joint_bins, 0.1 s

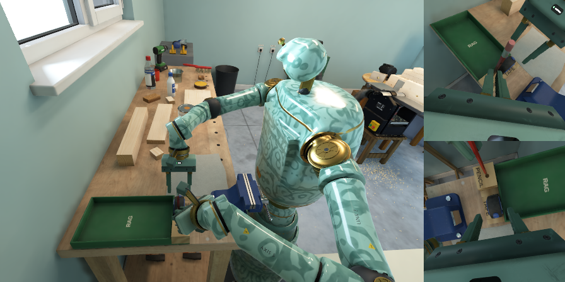R joints 85 -7 -72 66 108 -100 10, 496 153 115, 0 34 -94, 100 0 0, 56. L joints 60 77 -53 119 111 -58 -2, 487 268 146, 44 -56 -70, -79 -61 0, 7. Torso joints 320. Base. Camera 466 645 684, -11 -80 -59, -99 9 7

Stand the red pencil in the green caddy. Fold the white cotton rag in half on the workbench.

128 128 128 128 128 128 128 129 128 129 128 128 129 128 127 0 128 128 128 128
